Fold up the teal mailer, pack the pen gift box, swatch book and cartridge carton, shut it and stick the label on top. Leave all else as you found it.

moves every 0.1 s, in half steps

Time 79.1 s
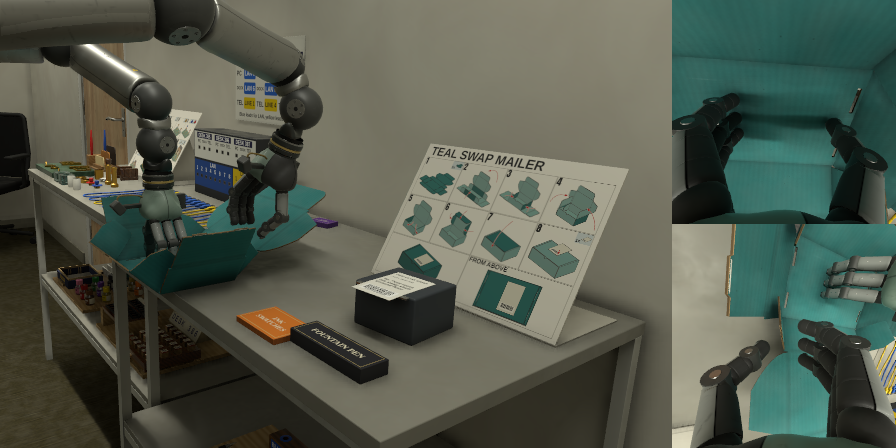C513 R465566514462592508423464553032t500474645i523524647m500524647r477524647e448476448 L417587530501600500437501578099t500560645i523443647m500443647r477443646e358482563

R479566511493502508500t500504500i500495500r500495500
R479556508i500495500m500495500r500495500
R482542504t500504500i500495500m500496500r500496500
R487524500t500504500i500495500m500495500r500495500 Lt500495501
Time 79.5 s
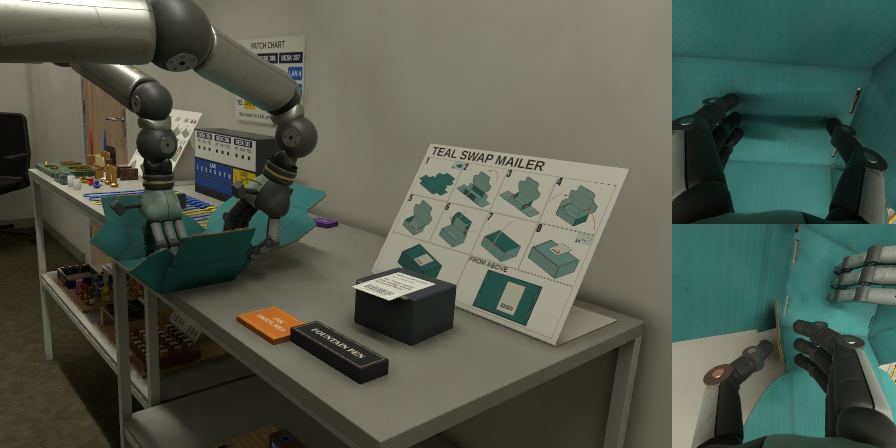C513 R461577515460591505425464555022t500478644i523518647m500518647r477518647e446484453 L417587530501600500437501578099t500559645i523442647m500443646r477443646e358482562

R493508499499502498500i500495500m500495500r500495500
R496500500496504497500t500504501i500495500m500495500r500495500
R496498502496504497500t500504501i500495500m500495500r500495500
R496498502496502497500t500504500i500495500m500495500r500495500
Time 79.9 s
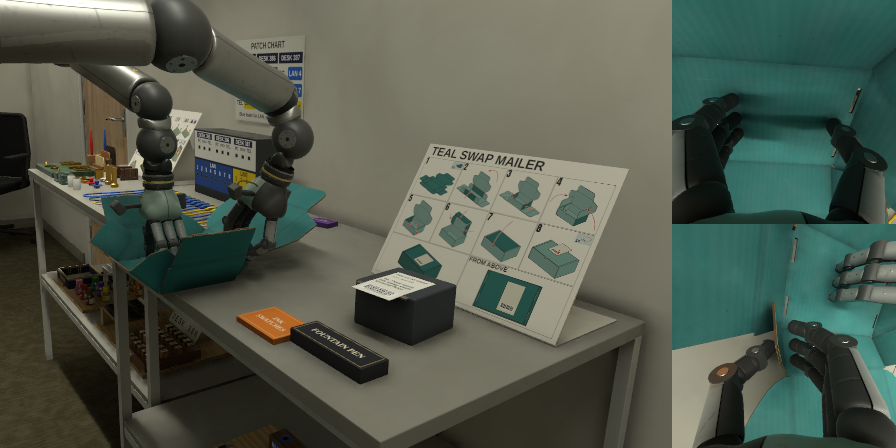C513 R460577516461592504425466557013t500482645i523513647m500513647r477513647e446485453 L417587530501600500437501578099t500559645i523442646m500443646r477443646e358482562

R496498500496502497500t500505500i500495500m500494500r500495500 Lm500502501
Rt500506500i500495500m500494500r500495500
R497500499497504499500i500494500m500494500r500495500 Li500503501
R497500499496504497500t500505500i500495500r500495500
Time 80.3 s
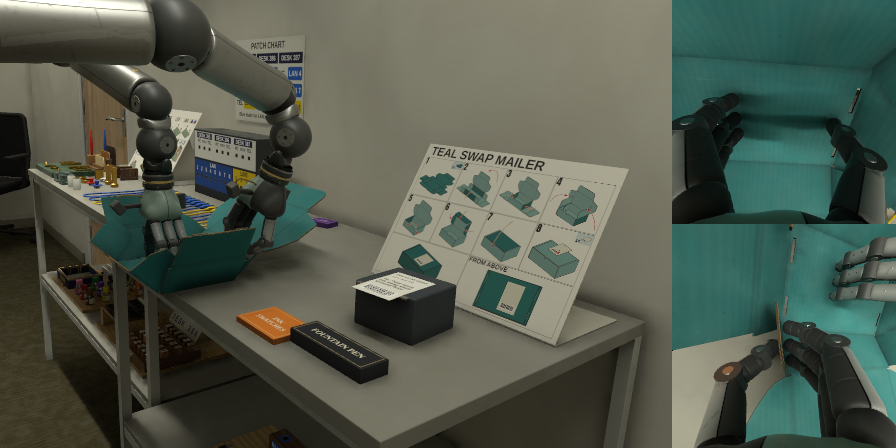C513 R460577516463593503426468559002t500487645i523507647m500506647r477507647e446484454 L417587530501600500437501578099t500559645i523442646m500443647r477443646e358482562

R496500500498504496500t500506500
R490500498499508489500t500508497i500496498m500496498r500496498
R485498496498514479500t500519490i500491495m500490495r500491495
R479496495501518470500t500527482i500485491m500484491r500485491
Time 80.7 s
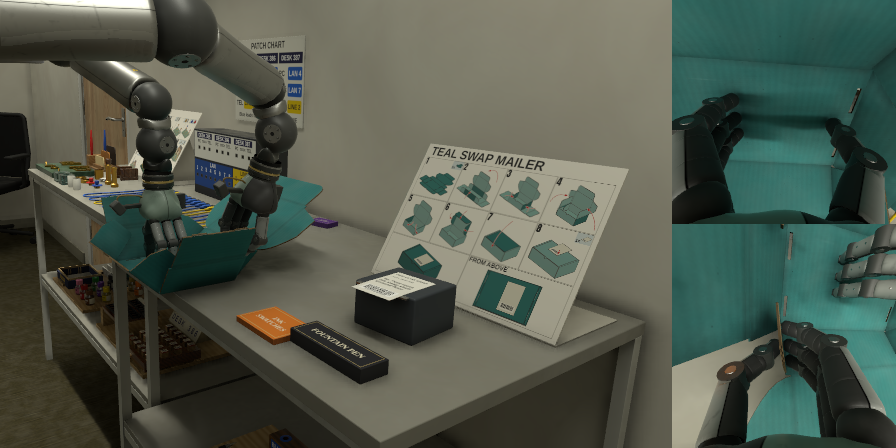C513 R458577515474597505428478565000t500490645i523505646m500505647r477506646e449483448 L417587530501600500437501578099t500559645i523442646m500443647r477443646e358482562

R477496494504518467500t500528481i500485492m500483491r500484491
R477496494508518467500t500528482i500484492m500483491r500483492
R477496494513516467500i500485493
R478498491517514467500 Lt500495500
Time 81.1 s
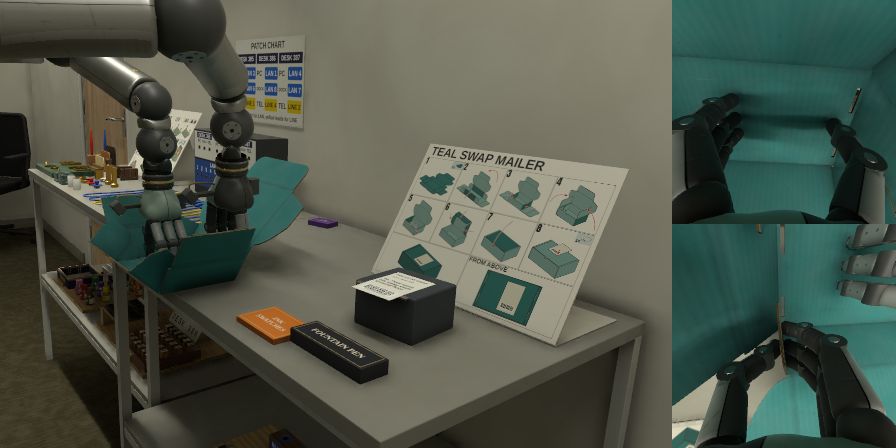C513 R454577514500599513432490573000t500491644i523505646m500505646r477505646e454482436 L416587530501600500438501578099t500559645i523442646m500443647r477443646e358482562

R479500488520512468500
R479502488521508470500e508498471 Li500504501
R479504488521506470500 Lt500495501
R480506487522504469500
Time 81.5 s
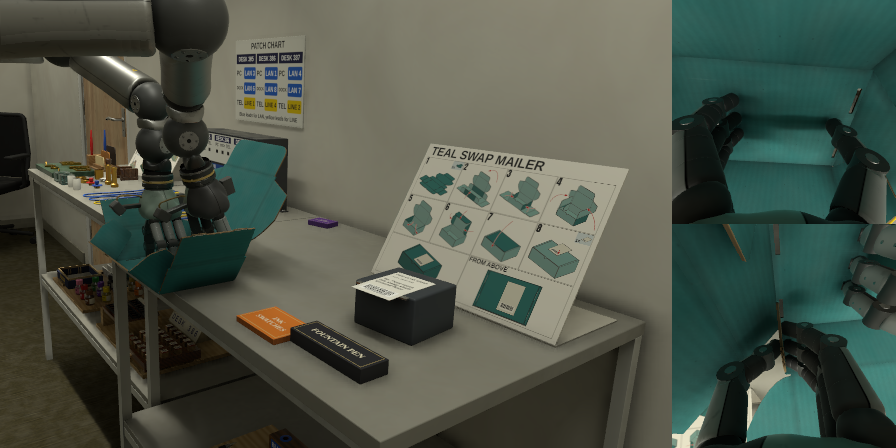C513 R450578512523593528435494576000t500490644i523504646m500505646r477505646e456481429 L416587530501600499438501578099t500559644i523442646m500442647r477443646e358482563

R481508485523502470500
R482510487522500473500 Li500504502
R486512489519500475500
R490516494512500483500 Lt500495502
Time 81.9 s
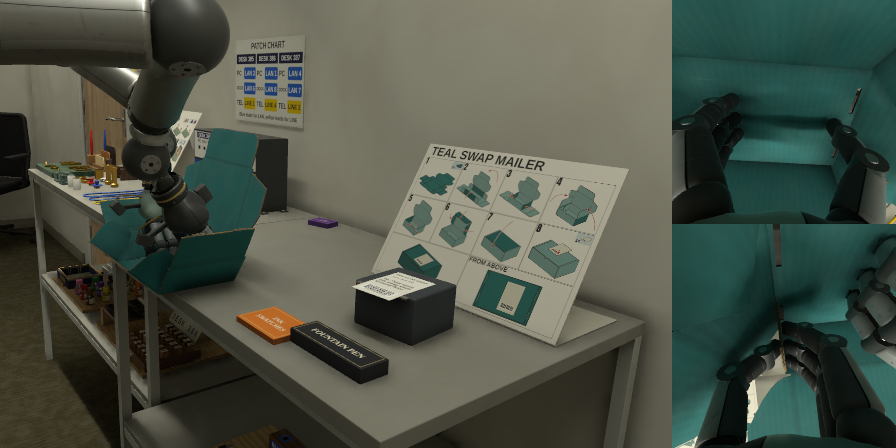C513 R447580510540582542434494575000t500491644i523504646m500505646r477505647e457486425 L416587530501600499438502578099t500559644i523442647m500443647r477443646e358482563

R495520498
R499518498
hold
R504514500 L489528496
Li500505501
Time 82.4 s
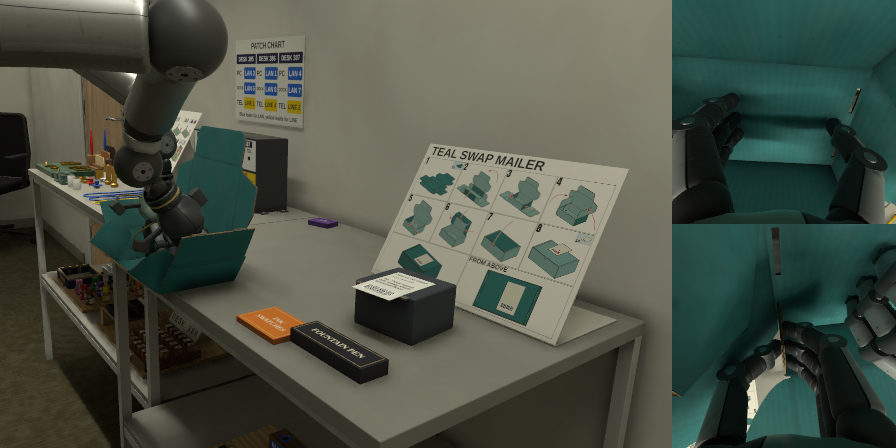C513 R446581509542580543434494575000t500491644i523505646m500505646r477505646e457488425 L416587530501600499438501578099t500559645i523442647m500443647r477443646e358482562

Lt500496501i500504501m500501500r500499500
L489508496t500500501i500500501m500497500r500495500
L490482498t500504501i500496501m500494500r500493500
L494444501t500506500i500495501m500493500e492460502
L498408501t500503500i500499500m500499500r500501500e487440502
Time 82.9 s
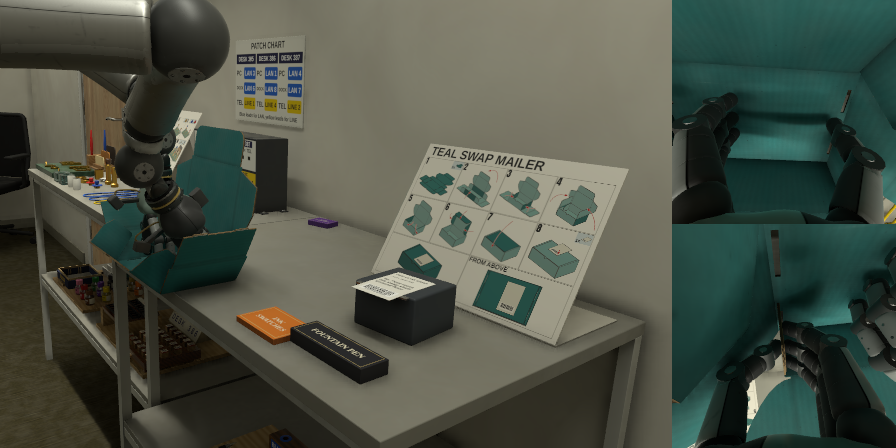C513 R447581510542580543434494575000t500491644i523505646m500505646r477505646e457488425 L415582530500600500438500578106t500562646i523439648m500438647r477437647e357479563

L483402502505518502500t500503499i500497499m500498500r500499500e481432503
L461414506512542501500t500506499i500495499m500496500r500496500e474424502
L441434512517564503500t500510499i500491499m500492500r500492500e470410495
L427458514520576504500t500509500i500491500m500492500r500493500e468422494
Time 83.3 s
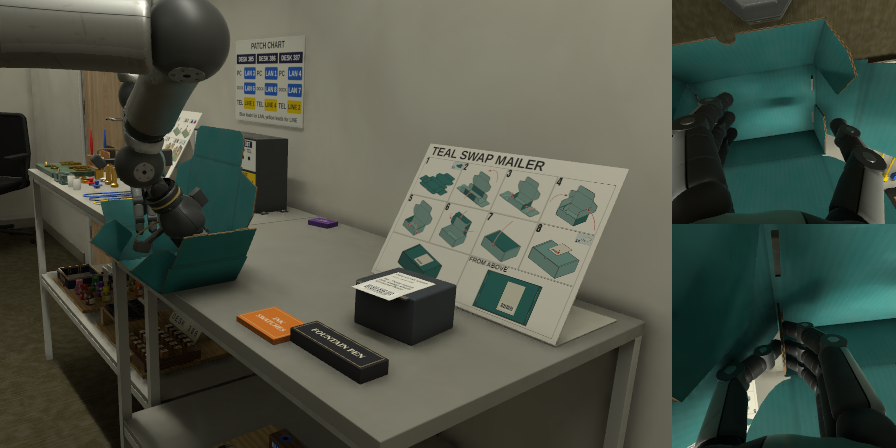C513 R447581510542580543434494575000t500491644i523505646m500505646r477505646e457488425 L408564532501600508462493592116t500567645i523434647m500433647r477433647e352461563

R502512499 L421472513521582505500t500507501i500492500m500493500r500493500e463442503
L420478513521586505500t500505500e459454507
L428498513520576504500
L438524511517564503500
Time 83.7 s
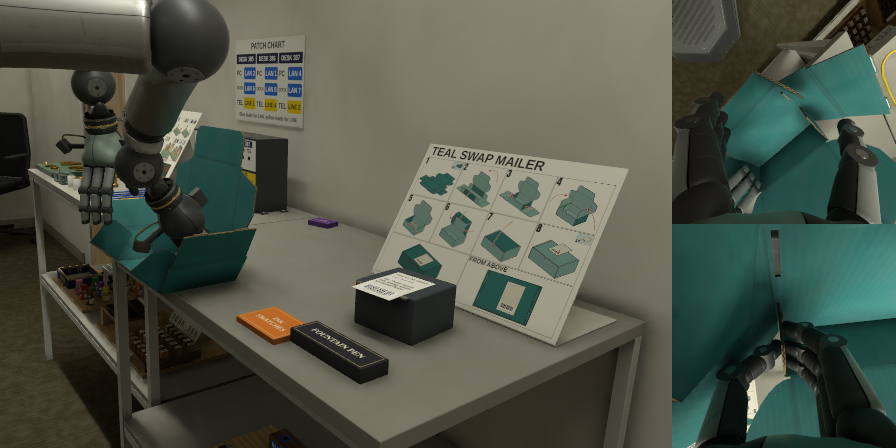C513 R447581510542580543434494575000t500491644i523505646m500505646r477505646e457488425 L391560535507597521522478595126t500575645i523426647m500426647r477426646e343451564

L464548509512542501500e502534517
L495562507507518501500
L523548506
L541522506
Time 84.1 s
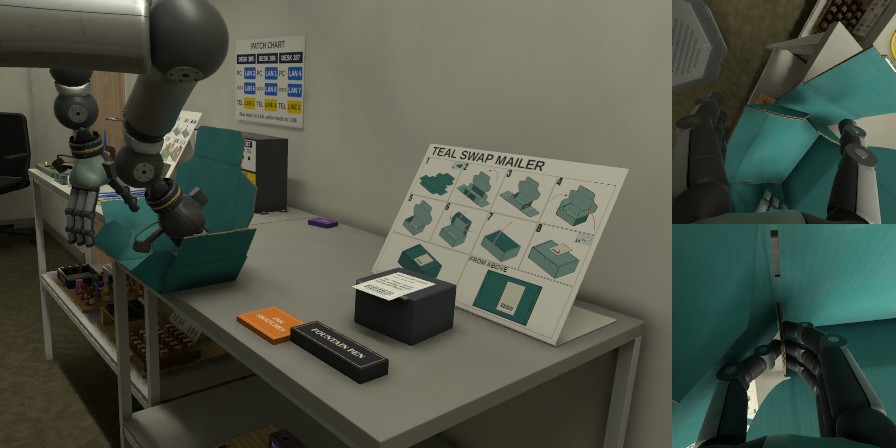C513 R447581510542580543434494575000t500491644i523505646m500505646r477505646e457488425 L389570537511596525540472588126t500576645i523426647m500426647r477426646e346459566

L544506503
L544502498499498498500
L543502496499498498500r500508504
L544504498499496498500r500512505
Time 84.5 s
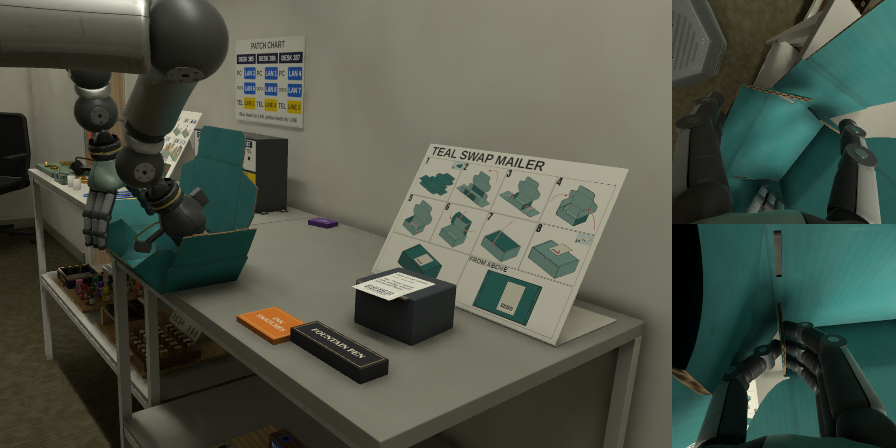C513 R447581510542580543434494575000t500491644i523505647m500505646r477504646e457488425 L397571536510597523541475588126t500576645i523426647m500424646r477416642e349460564

L543506496499496498500r500515507
L535504494r500513505
L522498496
Ri500483491m500483492r500486493
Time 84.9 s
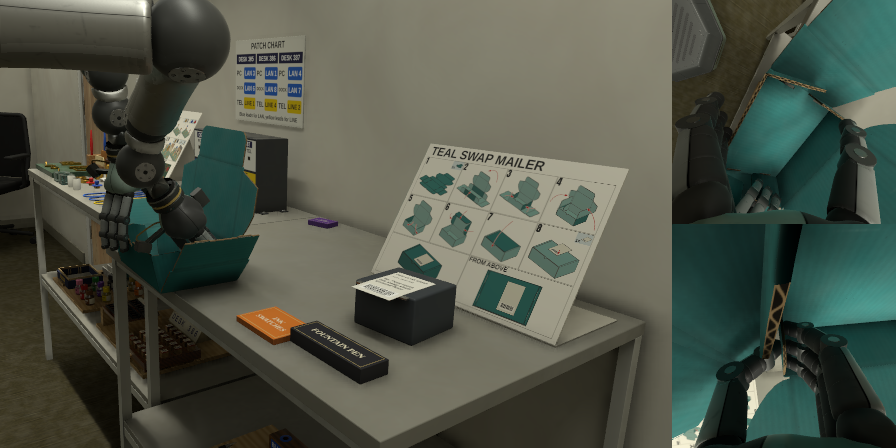C513 R447581510542580543434494575000t500491644i523506647m500505646r477504646e457488425 L405572536510597522540475588126t500576645i523426647m500426647r477429648e353462562

hold
Lr500503501
Lr500502501
L505502506496500502500r500501501
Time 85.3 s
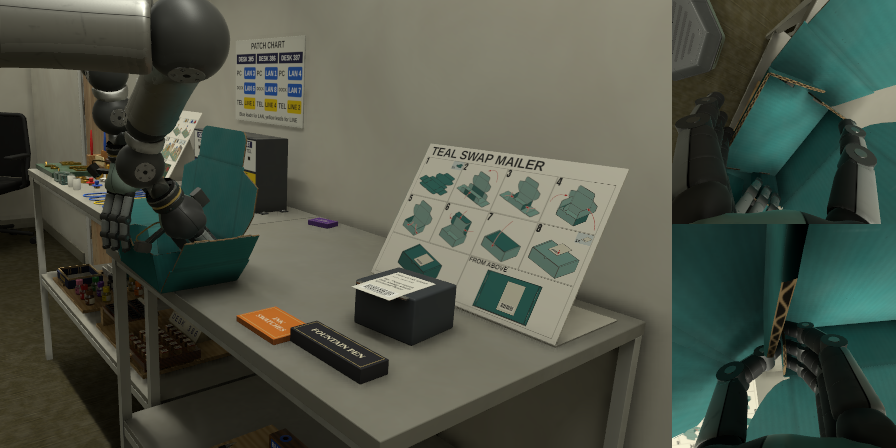C513 R447581510542580543434494575000t500491644i523506647m500505646r477504646e457488425 L405571536510597522540475588126t500576645i523426647m500426647r477429648e354462561

L514504515493504504500
L513510518491504504500r500501501
L509516513493502504500r500502501
L504520509495502503500r500503501
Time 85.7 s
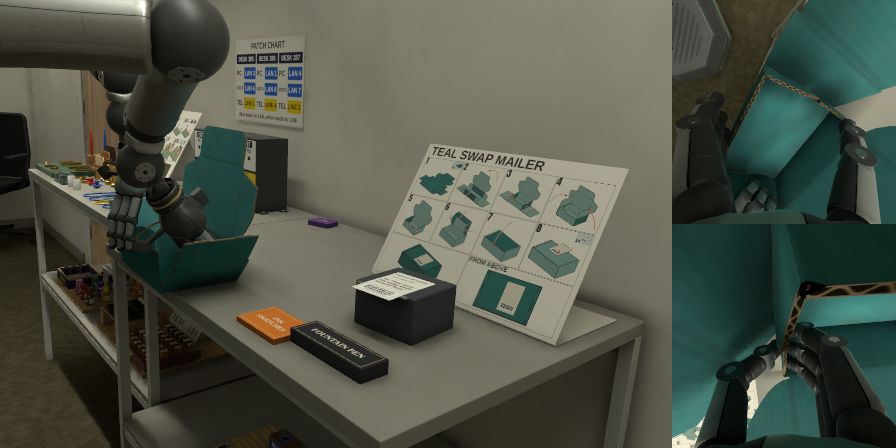C513 R447581510542580543434494575000t500491644i523506647m500505646r477504646e457488425 L408574538508598516543482588126t500575645i523426647m500426647r477426647e352464563

L503520505495500503500
L500520504495498503500
L497528504493498504500
L498528505r500503501
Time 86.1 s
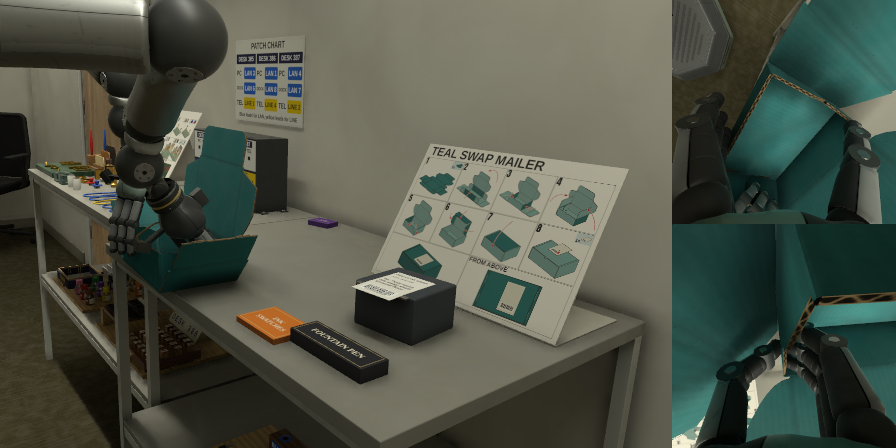C513 R447581510542580543434494575000t500491644i523506647m500505646r477504646e457488425 L408576538509599515544483588126t500582642i523426647m500426647r477427647e352466564

L497524508t500494503r500502500
Lt500492504
L496520509490498507500t500490505
L495518507t500488505
Rt500525485i500484492m500485493r500487494 Lt500487506r500500501
R502508499496502502500t500512495i500493497m500493497r500494498 Lt500486506r500499500
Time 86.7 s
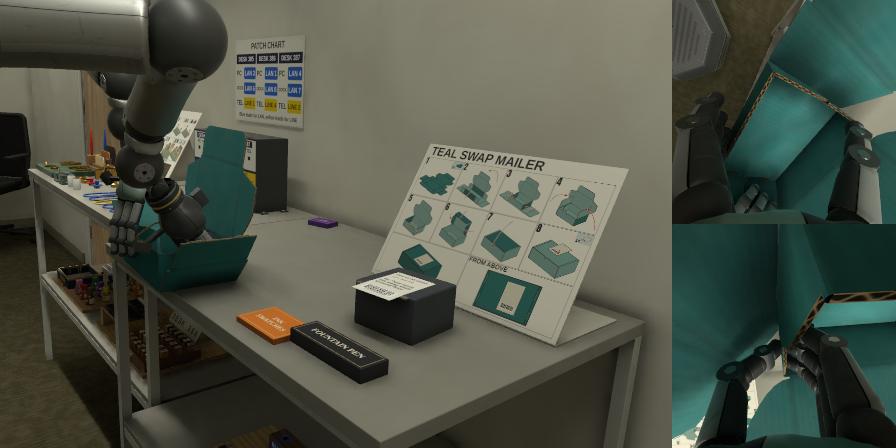C513 R447581510542580543434494575000t500491644i523506647m500505646r477504646e457488425 L409576538509598516544481588126t500582642i523426647m500426647r477427647e353466564

R504500500496506502500t500499500i500500501m500500501r500500501 Lt500485507
R504496500498506501500i500501500m500501500r500501500 Lt500484507
R504492500t500501499i500499499m500499499r500498499 Lt500483507
R504488500t500501500i500499499r500498499 Lt500482507r500502501
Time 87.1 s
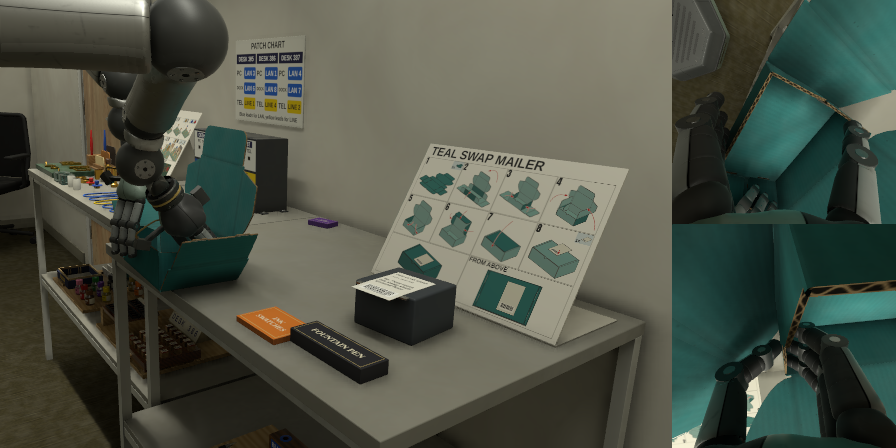C513 R447580510543580542437494577001t500489644i523507647m500507647r477507647e457487426 L409576538509598517544481588126t500581643i523426647m500426647r477425646e353466564

R502484499t500501499i500499499m500498499 Lt500481507
R493472490t500497499i500503499m500502499r500501498e499474503 Lt500480507
R481458480t500492500i500509499m500508499r500507498 Lt500479507e498512505
R473442469t500488501i500514499m500513499r500512498 Lt500479507r500504502
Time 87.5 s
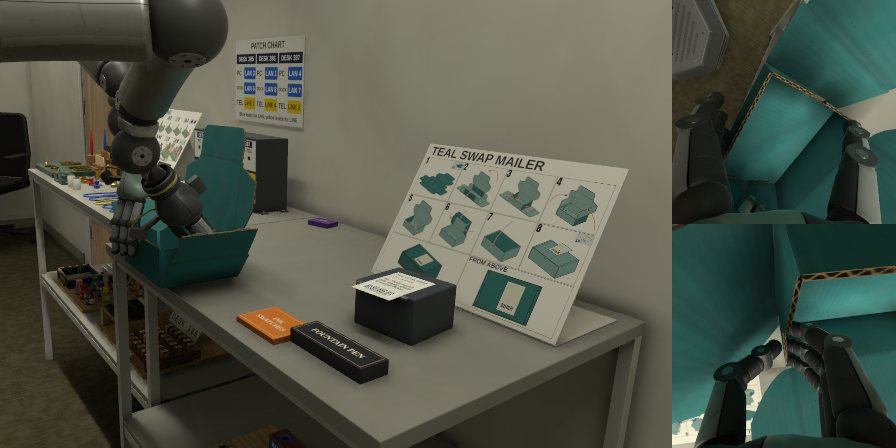C513 R445574508543580542436494577006t500487644i523511647m500511647r477509646e457482426 L409576539510598517543481588126t500580643i523426647m500426647r477424646e353466564

R470432463499500503500t500492501i500510499m500510499r500508500 Lt500478507
R487430453497498508500t500497501i500503500m500503500r500503501 Lt500478507
R513430437496494515500t500496500i500501500m500502500r500502500 Lt500477507r500505502
R538438425497492521500t500493500i500503500m500504500r500505500 Lt500476507
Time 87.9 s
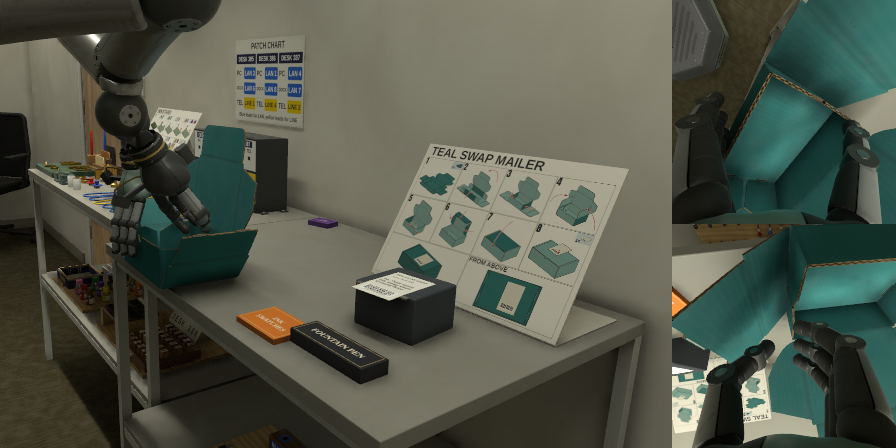C513 R443559497537583541436491576021t500480645i523519646m500519646r477517646e458474412 L409576539510598517543480588126t500579643i523426647m500426647r477424646e353465563

R552452420499492521500t500490500i500507500m500508500r500509500
R561468416502494513500t500488500i500510500m500510500r500512500 Lt500475508r500505502
R563486415504496504500t500488500i500512500m500511500r500512500e461526352 Lr500505502
R560510419508496503500t500487500i500512500m500512500r500512500 Lt500474508r500505502
